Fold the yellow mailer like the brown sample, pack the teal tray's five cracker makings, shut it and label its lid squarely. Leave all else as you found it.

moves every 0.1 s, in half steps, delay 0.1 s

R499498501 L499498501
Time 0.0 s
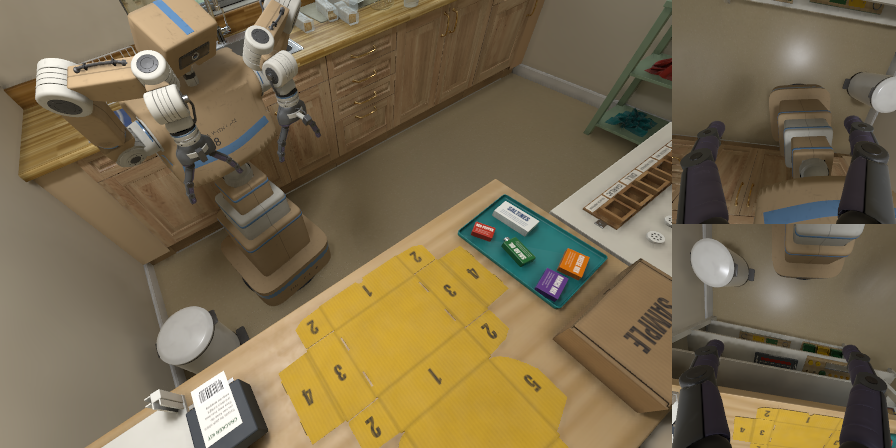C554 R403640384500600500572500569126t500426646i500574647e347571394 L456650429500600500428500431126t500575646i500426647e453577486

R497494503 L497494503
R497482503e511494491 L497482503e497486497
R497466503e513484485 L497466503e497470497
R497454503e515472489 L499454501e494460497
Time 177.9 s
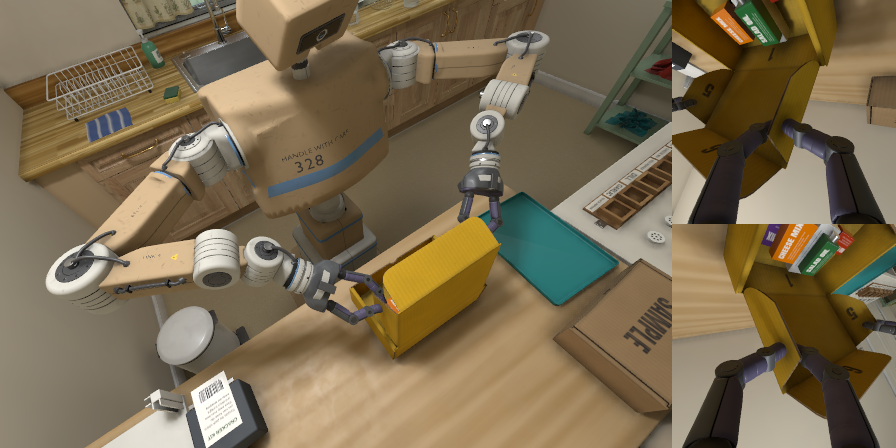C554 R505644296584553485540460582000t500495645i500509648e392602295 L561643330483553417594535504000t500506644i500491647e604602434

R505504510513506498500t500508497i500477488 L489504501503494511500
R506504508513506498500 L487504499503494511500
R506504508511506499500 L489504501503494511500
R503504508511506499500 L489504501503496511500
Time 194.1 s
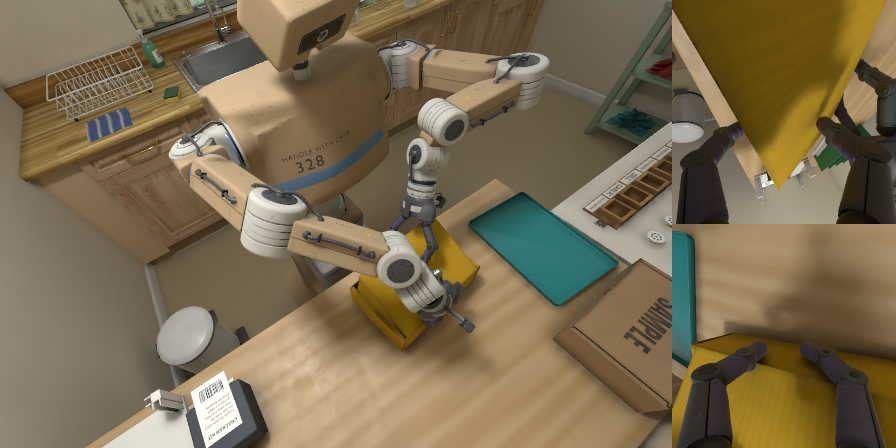C554 R546677304539591516431541441035t500473646i500525646e466594312 L526662333483583447561466429073t500544646i500455646e584595393

L495512506491498492500i500507501
L492510506494500495500
L493506505500500500500
L497502503504500504500t500498500
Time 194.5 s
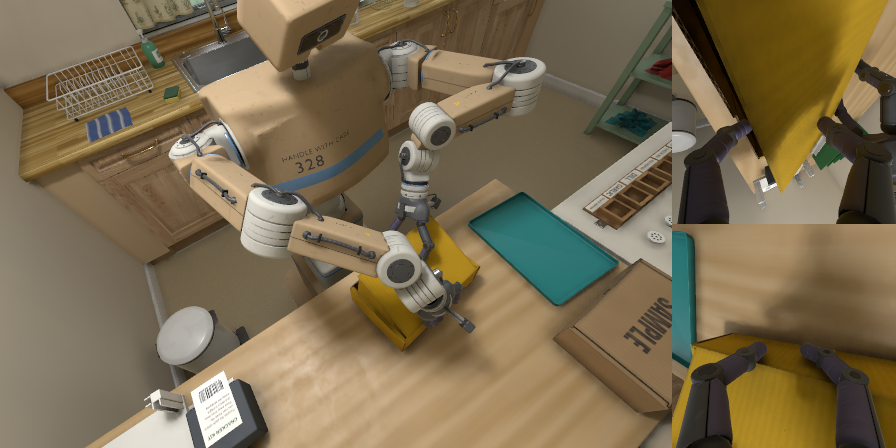C554 R546677304539591516431541441036t500473646i500526646e466594312 L526664334487581442560460431071t500545646i500458647e583596391

L497500503506500505500
L496500502507500507500
L496502502507500507500t500496501
L497502503507500507500t500496500i500506499
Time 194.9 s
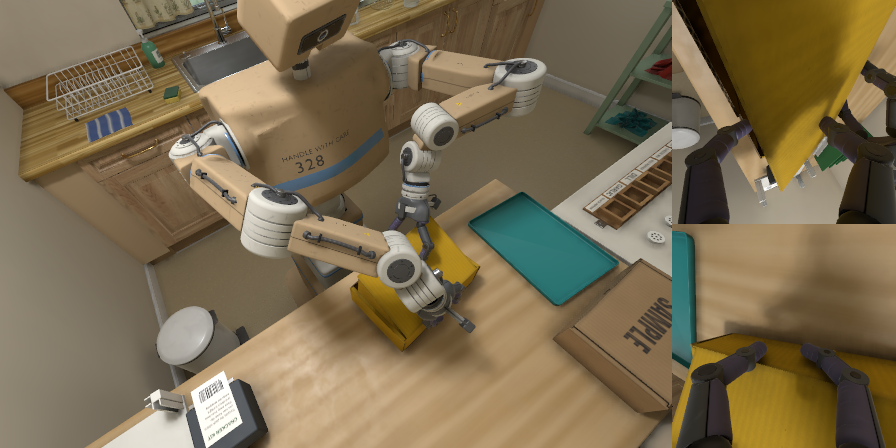C554 R546677304539591516431541441036t500473646i500526646e466594312 L525665334484583446561465429073t500546646i500457647e584596393

L497502503510500507500t500493500i500510499
L496502502510500507500
L496502502507500507500
L496502504507500507500i500508499
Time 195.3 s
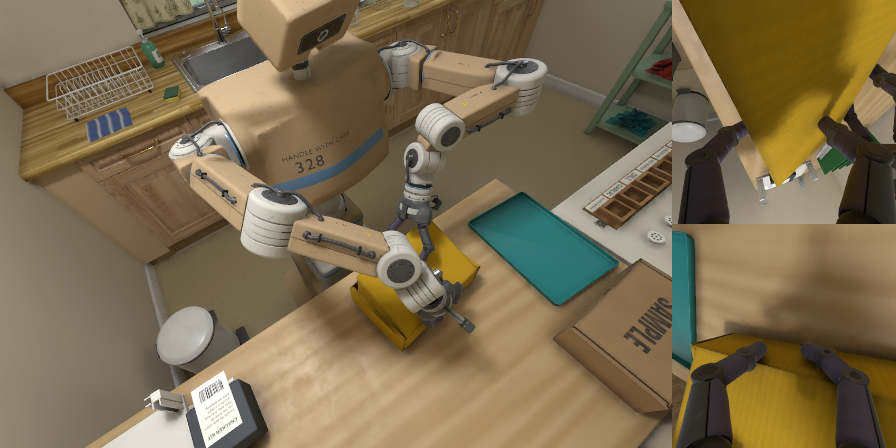C554 R546677304539591516431541441036t500473646i500526646e466594312 L525665335481585450563471428071t500545646i500458647e585597393

L496502504509500508500t500495500i500506499
L496502504509500508500t500497500i500504500
L496502504509500508500i500502500
L495502503509500505500t500498500i500502500
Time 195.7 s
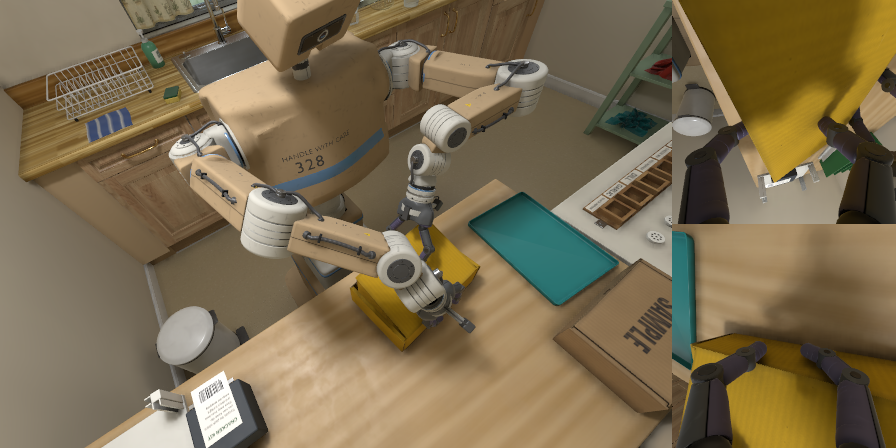C554 R546677304539591516431541441036t500473646i500526646e466594312 L525666335477586454564477426070t500545646i500459647e586598394

L495502503507500504500t500498500i500501500
Lt500497500
Ri500501501 L497500503
Li500499500
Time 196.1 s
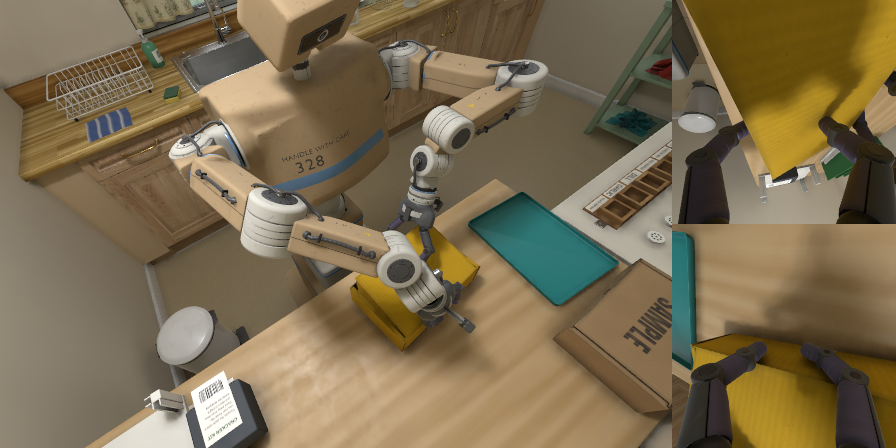C554 R546677304539591516431541441037t500473646i500526647e466594312 L524666335475587457564481426071t500546646i500459647e586598394

Rt500504500i500495500 L497502503503500503500t500498500i500501500
L495504506509500508500t500499500i500499500
Ri500494499 L493508507516502515500t500501501i500496500
Ri500499499 L495508506519502517500t500502501i500494500
